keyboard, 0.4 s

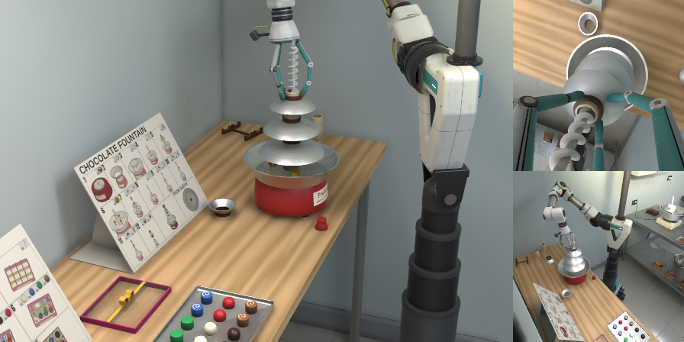R 93 749 2154, 10 97 -20, 56 11 82, 47, tips 0 -34 199, 20 12 198, -29 17 200. Base. Camera 1078, 0 42 91, 100 0 0

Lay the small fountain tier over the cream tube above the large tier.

> a1 x15 thumb 0 -7 2 middle -6 8 2
